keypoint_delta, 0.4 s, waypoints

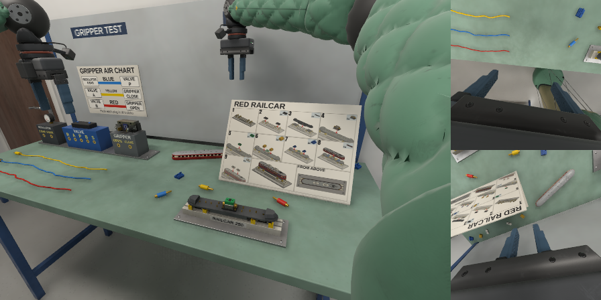R 40 59 811, -1 100 -1, -88 0 48, 30. L -460 107 564, 0 100 0, 89 0 -45, 110. Base. Camera 405, -1 40 92, 100 3 0

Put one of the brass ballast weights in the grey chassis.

R503519543504501508499501498 L500500500 B500500500
